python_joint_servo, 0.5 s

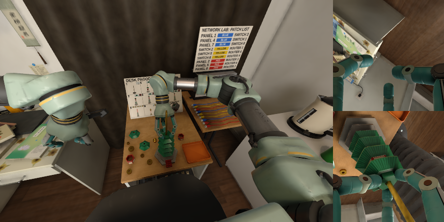R joints 92 24 -93 89 -104 123 24, 421 -97 188, -49 1 -87, -87 1 49, 25, tips 0 -20 134, 18 9 149, -19 9 149. L joints 120 36 -104 132 -132 131 -78, 406 236 289, 26 43 -87, -44 -75 -50, 41, tips 0 14 133, 31 -18 147, -31 -17 147. Torso joints 330. Base. Camera 108 -20 613, 73 -18 -66, -24 -97 0
right.servo_j([1.610, 0.422, -1.624, 1.553, -1.816, 2.154, 0.425])
right.gripper.move(0.025)
right.move_thumb(0.000, -0.020, 0.134)
right.move_index(0.018, 0.009, 0.149)
right.move_middle(-0.019, 0.009, 0.149)
left.servo_j([2.094, 0.632, -1.812, 2.304, -2.296, 2.279, -1.354])
left.gripper.move(0.041)
left.move_thumb(0.000, 0.014, 0.133)
left.move_index(0.031, -0.018, 0.147)
left.move_middle(-0.031, -0.017, 0.147)
torso.move(0.330)
base.move(0.000, 0.000, 0.000)

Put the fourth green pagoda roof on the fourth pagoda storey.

right.servo_j([1.607, 0.424, -1.624, 1.554, -1.818, 2.150, 0.427])
right.gripper.move(0.034)
right.move_thumb(0.000, -0.019, 0.134)
right.move_index(0.025, 0.013, 0.148)
right.move_middle(-0.026, 0.012, 0.148)
left.gripper.move(0.040)
left.move_index(0.031, -0.017, 0.146)
left.move_middle(-0.031, -0.018, 0.147)
